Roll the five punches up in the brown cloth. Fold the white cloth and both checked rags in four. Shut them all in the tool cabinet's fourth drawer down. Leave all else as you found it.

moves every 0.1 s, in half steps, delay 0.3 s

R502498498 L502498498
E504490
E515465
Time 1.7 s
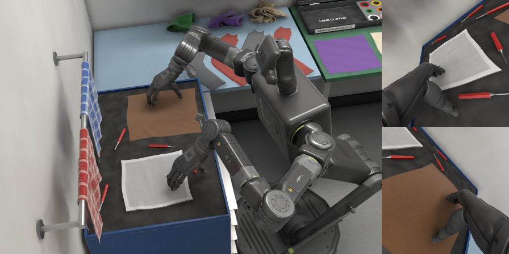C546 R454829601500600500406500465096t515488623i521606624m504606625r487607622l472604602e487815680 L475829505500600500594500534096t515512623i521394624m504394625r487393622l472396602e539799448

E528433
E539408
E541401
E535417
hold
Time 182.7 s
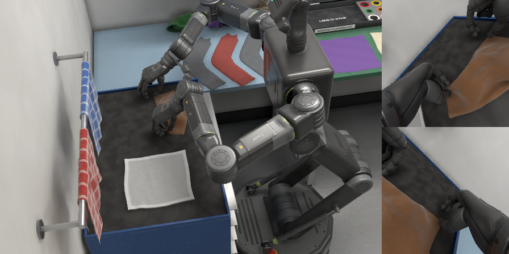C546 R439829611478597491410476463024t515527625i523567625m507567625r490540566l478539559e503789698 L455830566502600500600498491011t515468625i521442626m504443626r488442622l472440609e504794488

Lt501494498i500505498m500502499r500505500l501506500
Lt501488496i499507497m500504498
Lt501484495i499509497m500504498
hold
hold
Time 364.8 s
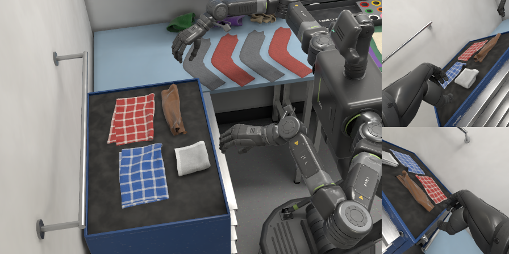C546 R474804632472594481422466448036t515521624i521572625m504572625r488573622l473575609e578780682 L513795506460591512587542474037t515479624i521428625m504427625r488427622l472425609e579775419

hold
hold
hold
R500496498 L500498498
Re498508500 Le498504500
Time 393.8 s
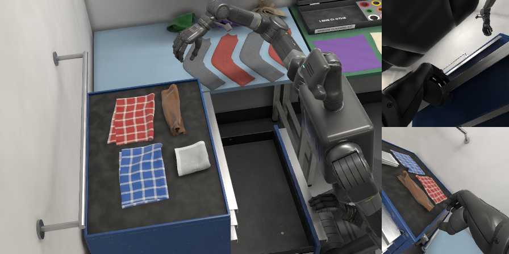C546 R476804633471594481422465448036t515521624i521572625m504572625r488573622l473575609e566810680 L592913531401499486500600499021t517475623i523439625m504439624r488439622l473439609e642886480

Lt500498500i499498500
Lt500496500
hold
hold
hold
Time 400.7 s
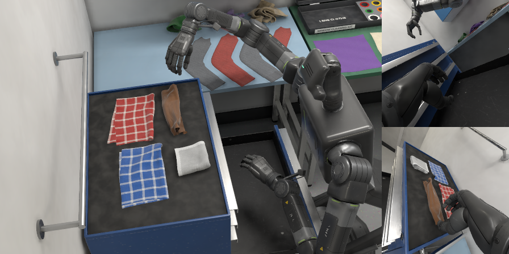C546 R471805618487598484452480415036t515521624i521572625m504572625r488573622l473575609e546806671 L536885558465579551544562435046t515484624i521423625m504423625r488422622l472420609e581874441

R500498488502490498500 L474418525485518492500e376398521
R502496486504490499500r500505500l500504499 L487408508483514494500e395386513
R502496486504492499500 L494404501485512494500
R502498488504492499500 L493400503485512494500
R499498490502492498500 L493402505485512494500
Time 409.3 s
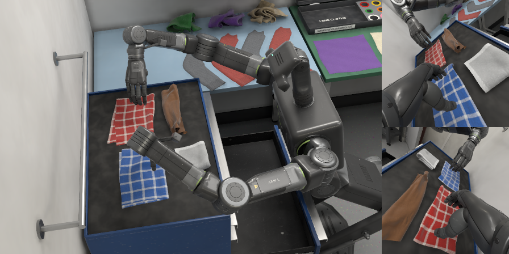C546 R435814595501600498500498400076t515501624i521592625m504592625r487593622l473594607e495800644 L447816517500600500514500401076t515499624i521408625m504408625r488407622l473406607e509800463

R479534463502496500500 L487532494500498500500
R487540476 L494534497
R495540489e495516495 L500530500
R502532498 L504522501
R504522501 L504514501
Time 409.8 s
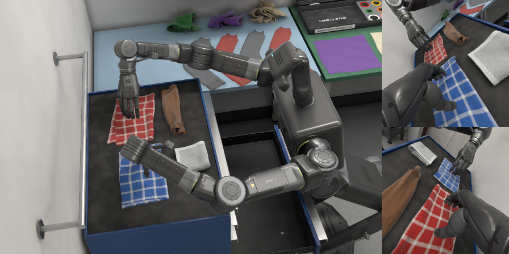C546 R427822583500600500504500400076t515501624i521592625m504592625r487593622l473594607e490801632 L440824516500600500515500401076t515499624i521408625m504408625r488407622l473406607e507803467

R504512501 L502508500
hold
hold
hold
L504498499
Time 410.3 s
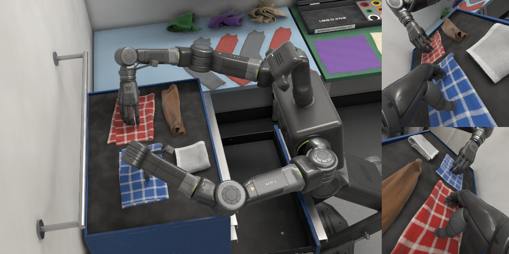C546 R427829583500600500504500400076t515501624i521592625m504592625r487593622l473594607e490804633 L440829516500600500516500401076t515499624i521408625m504408625r488407622l473406607e507806465

Le500492500
hold
hold
hold
hold
L502500500
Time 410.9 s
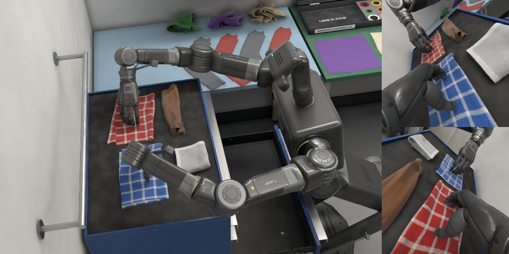C546 R427829583500600500504500400076t515501624i521592625m504592625r487593622l473594607e490804633 L440829516500600500516500401076t515499624i521408625m504408625r488407622l473406607e508805465

R504502499 L502502500
R504504499 L502504500
R502506498 L504506501
R502504500 L504506499
R502504500 L504506499
R504504501 L502504498
R504506499 L502506500
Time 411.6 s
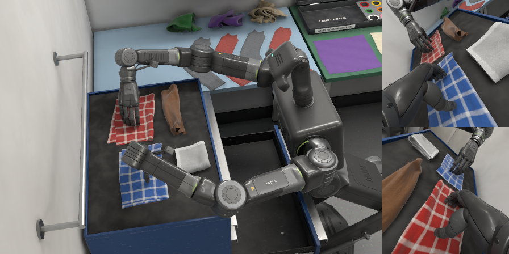C546 R427830583500600500504500400076t515501624i521592625m504592625r487593622l473594607e490805633 L440830516500600500516500401076t515499624i521408625m504408625r488407622l473406607e508806465

R502506498 Lm501500500
R502508500
R502506500
R502506500m500501500 L502506498
Lm500499501
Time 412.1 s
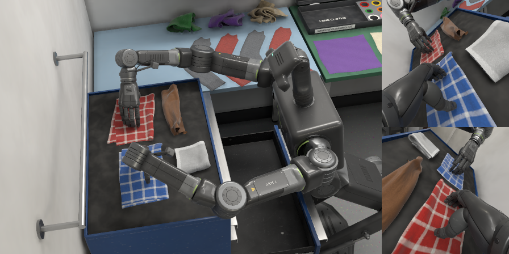C546 R427831583500600499504499400076t515501624i521592625m504592625r487593622l473594607e490806634 L440831516500600501516501401076t515499624i521408625m504408625r488407622l473406607e508807464

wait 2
Rt500507500i500495500m500494501r500495500l500489502 Lt500493500i500506500m500506500r500505500l500505502
Rt500512500i500489500m500488501r500489500l500484502 Lt500488500i500511500m500512500r500511500l500511502
Rt500513500i500488500m500488500r500488500l500485501 Lt500487500i500512500m500512500r500512500l500512501
Rt500513500i500488500m500488500r500488500l500488500 Lt501488500i500512500m500512500r500512500l500511500
Rt500512500i500488500m500488500r500488500l500489500 Lt501488500i500512500m500512500r500512500l500510500
Rt501511500i500488500m500488500r500488500l500495500 Lt501489500i500512500m500511500r500512500l500512500
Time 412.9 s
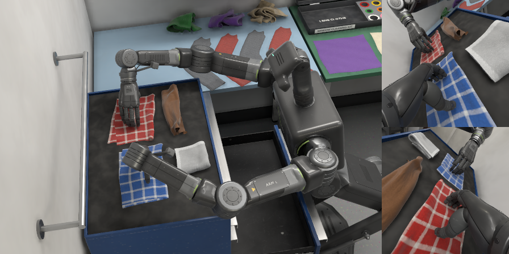C546 R427831583499600499504499400067t515505624i521587625m504587625r487587622l473584609e490806633 L440831516500600501516501401067t514495624i521413625m504413625r488413622l473412609e508807464

R502506500t501510500i500489500m500488500r500489500l500495500 L500506498t500490500i500512500m500511500r500510500l500510500
Rt501510500i500494500m500495500r500494500 Lt500490500i500505500m500504500l500504500
Rt500504500i500499500m501500500r500496500l500496500 Lt500491500i500505500m500504500r500503500l500502500
R502504500t500504499i500496499m500498499r500494500l500494500 Lt501498499m500501500r500505500l500505500
Rt501508498i500493498m500496499 L502504498t501494499i499507499m500504500r500506500l500507500
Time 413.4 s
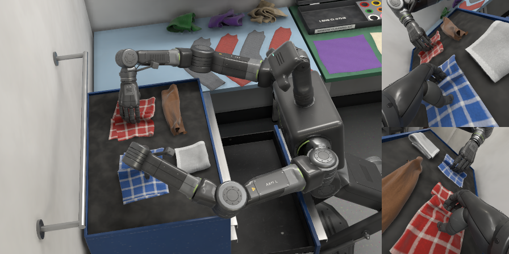C546 R427831583500600500504500400034t515520624i521568626m504568625r487568622l473569609e490806633 L440830516500600501516501401033t515479624i521431626m504431625r488432622l473431609e508807465

Rt501510498i500493498 Lt501491498i499508498m500505499r500506500l500506500
R502504498i500495499m500497500r500498500l500498500 L502504498
R502504498i500497500m500498500r500498500 L502504498t501494498i500505499m500503499r500503500l500503500
Rt500503500i500497500m500498500r500498500l500498500 Lt500497499m500502500
Rt500503500i500497500m500498500r500497500l500498500 L502504498t500499500i500502500r500502500l500502500
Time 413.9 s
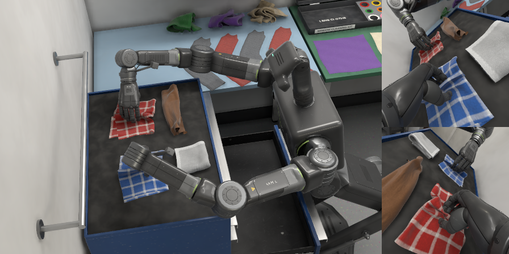C546 R427831583500600500504500400018t515529623i521561624m504563624r487560622l473562609e490806633 L440831516500600500516500401017t515470623i521439625m504437625r488440622l473438609e508807465

R502506500t500504499m500497500l500497500 Lt500502501i500501500m500501501r500502500l500502500
Rt500502500i500498500r500497499l500497500 L502506498t500502501
Rt500499500r500497499 Lt500502501i500500501r500502500l500502500
Rt500498501i500500501m500499501l500498500 Lt500502501
Rt499497501r500498500 Lt500502501
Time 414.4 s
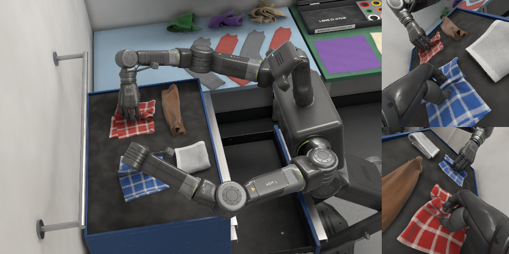C546 R427831583500600499504500400010t516534623i521557624m504560624r487557622l473559609e490806633 L440831516500600500516500401010t516466623i521442624m504440624r488444622l473442609e508807464

Rl500498500 Lm500501500r500502500l500501500
R502508502r500498500
Ll500501500
R502506502t500498501
L502506498
hold
Rr500499500l500499500
Rm500499501
hold
Ri500500501m500499500
Rr500499500l499499500
hold
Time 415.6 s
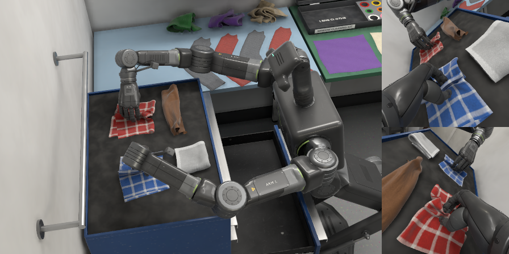C546 R427831582500600499504499400009t516533623i521556625m504557625r487552622l473554609e490806633 L440831516500600501516501401011t515468624i520443625m504441625r488447622l473445609e508807465

Rt500499501i501500500m500499500r500499500l500499500
Rr500499500
Rl500499500
Rt499500500i500499500m500499500r500498500
Rl500499500
hold
Rl500499500
Rt500502500i500498500m500499500 L502504498t499500500i500501500m500501500
R502506502t500506499i499496499m500498500 Lt500495499i500503499m500502500
Rt501511497i499493498m500496499 Lt501490497i500506498m500503499l499501500
R502504502t501514496i499492497m500495498r500498500l500499500 Lt501488497i500507498m500504499r500501499
R502504500t501514496
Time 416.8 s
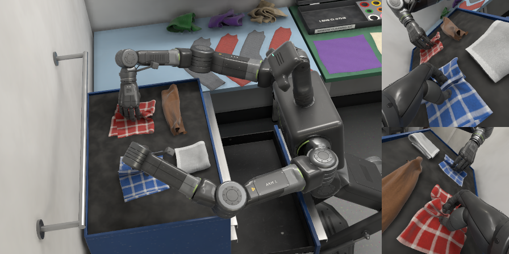C546 R427831582500600499504499400007t515533624i521554625m504555625r487550622l473551609e490806633 L440831516500600501516501401011t515468624i520443625m504441625r488447622l473445609e508807465

Ri500492497l500499500 Lr500502500l500501500
Rl500499500 Lt501489496i500507498m500503499l500502500
Rm501496499r501498499 Lr500503500
Ri499491497l500499500 Lt501488496
hold
R502502500t501514495m500496498 L502502498m501503500
hold
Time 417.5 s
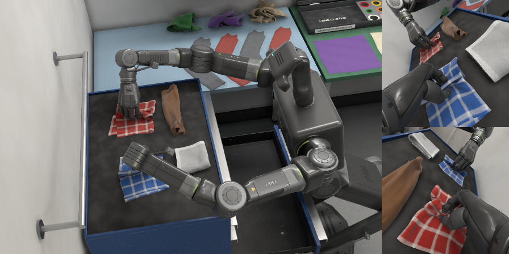C546 R427831583500600500504500400003t516535624i521553625m504553625r487549622l472550609e490806633 L440831516500600500516500401005t515465623i521446625m504445624r487448622l472447610e508807465

Li499507498l500501500
hold
Lr500502499
Lt501487497m500503499
R502500500 L500500500t501487496
R502494500 L500494500t501486496i500508497l500501500
R502486502 L502486500502500502500m500503499r500502500
R502474502498500500500 L502476500
R504466501 L504466501l500501500
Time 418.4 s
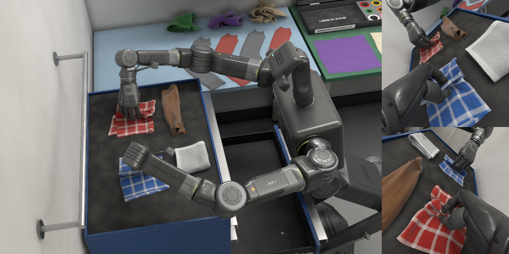C546 R427830583500600500504500400002t516535624i521553626m504552625r488548622l473549609e490806633 L440830516500600500516500401004t515465624i521446625m504446625r487450622l472448609e508807465

R506464499 L504464501502500500500
R504466501498500500500 L504466501504500501500t501486495r501502499
R502466500496500499500 L502468498504500501500
R502466500494500499500 L502466498506500501500
R506468501494500501500 L504466499506500501500
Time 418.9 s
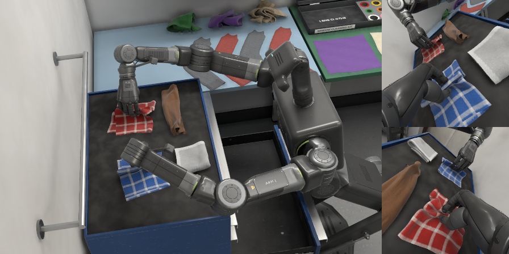C546 R426826583500600499504499400002t516535624i521553626m504552625r488548622l473549609e490803632 L440826516499600501516501401004t516465624i521446625m504447625r487450622l472450610e508804465

R506468501494500501500 L506466499506500501500
R508466501494500501500 L506466499508500501500
R508466501492500499500 L506468499508500501500
R508468501490500499500 L508468497510500501500
R508468501490500499500 L510468499510500501500
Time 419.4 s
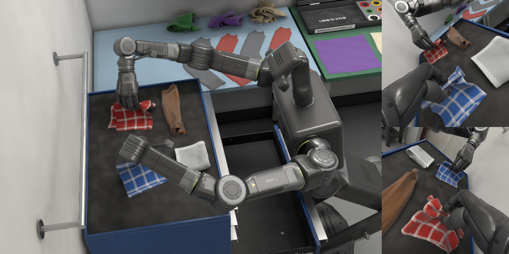C546 R427818583500600495504495400002t516535624i521553626m504552625r488548622l473549609e490800630 L440818516499600505516505401003t516465624i521446625m504447625r487451622l472450610e508801466

R510468501492500501500 L510468499510500501500
R512468502492500499500 L512468500508500501500
R516468504492500499500 L514468498508500503500
R516468502492500499500 L516470500508500503500e506488489
R518470502492500501500 L516470500508500501500
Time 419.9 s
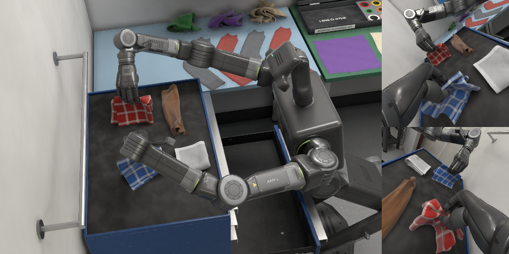C546 R428811583501599488504488401002t516536624i521553626m504552625r488548622l473549609e491797630 L441811516498599513515513402003t516465624i521446625m504447625r487451622l472450610e508799466

R518470502492500501500 L516470500508500501500
R518472504492500499500e508492513 L518470500508500501500
R516472502492500499500 L516472500508500501500
R514474502492500499500 L516474500508500501500
R512480500 L512480500
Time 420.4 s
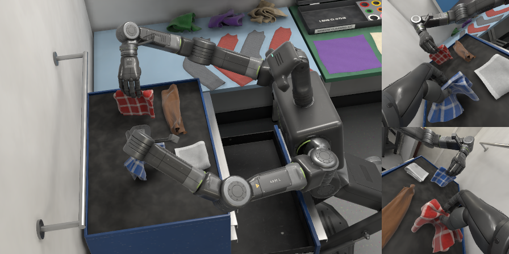C546 R431803584501598480504480402002t516536624i521553626m504553625r488548622l473549609e492796633 L444803516497598520515520403003t516465624i521446625m504447625r487451622l472450610e510797463

R510484499496500499500 L510486499504500501500
L506490501
R506494501
L504496501
hold
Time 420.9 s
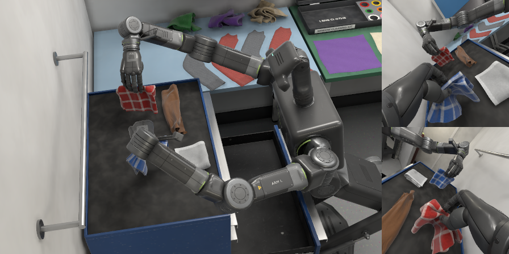C546 R434798584501597475504475403002t516536624i521553626m504553625r488548622l473549609e493795636 L447797517496597525515525404003t516465624i521446625m504447625r487451622l472450610e511797461

R502498500
hold
hold
hold
hold
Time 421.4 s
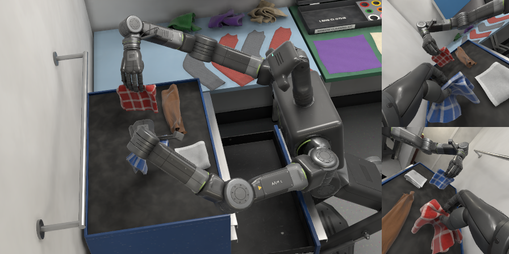C546 R434797584501597475504475403002t516536624i521553626m504553625r488548622l473549609e493795636 L447797517496597525515526404003t516465624i521446625m504447625r487451622l472450610e511797461

hold
hold
hold
hold
hold
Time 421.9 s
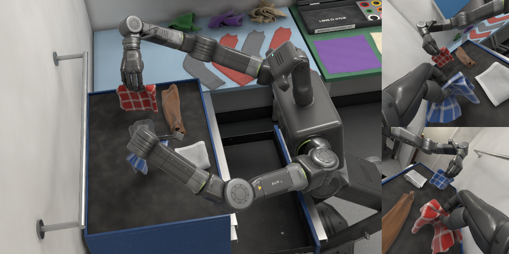C546 R434797584501597475504475403002t516536624i521553626m504553625r488548622l473549609e493795636 L447797517496597525515526404003t516465624i521446625m504447625r487451622l472450610e511797461

hold
hold
hold
hold
hold
